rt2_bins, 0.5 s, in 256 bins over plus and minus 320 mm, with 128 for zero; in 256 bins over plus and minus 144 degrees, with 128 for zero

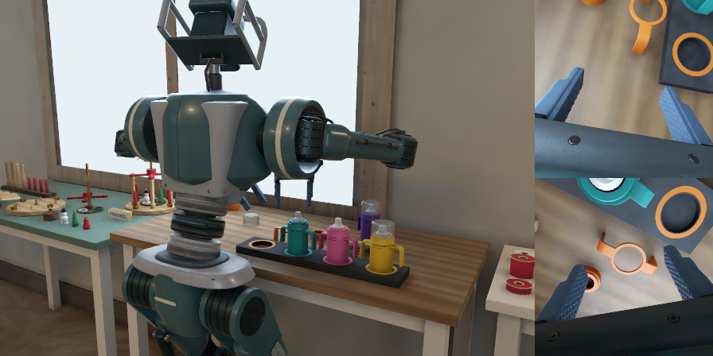R 322 -55 144, -1 0 -100, -65 76 1, 82. L 374 116 109, 2 -64 -77, -100 0 -2, 82. Base. Camera -850 -694 483, 83 52 -19, 53 -85 0

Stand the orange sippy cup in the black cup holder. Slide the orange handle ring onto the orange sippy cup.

0 138 136 114 128 128 164 66 164 170 131 142 128 128 65 128 128 128
